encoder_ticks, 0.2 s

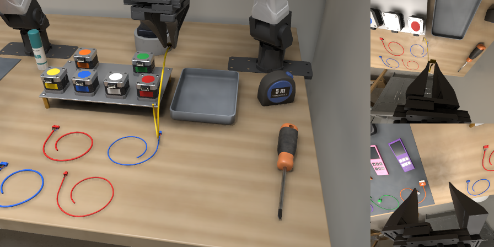R joints 0 26 74 82 89 2, 397 -296 115, -3 3 -100, 4 100 2, 75. L joints 35 13 76 84 95 32, 315 111 180, 16 0 -99, 6 100 1, 13. Camera 874 232 463, -77 -13 -63, -16 99 -1
2045,2346,2889,2975,3056,2068,75,2450,2193,2911,3001,3134,2407,13

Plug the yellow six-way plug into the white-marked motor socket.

2045,2346,2889,2975,3056,2068,75,2504,2254,2843,3005,3153,2462,11
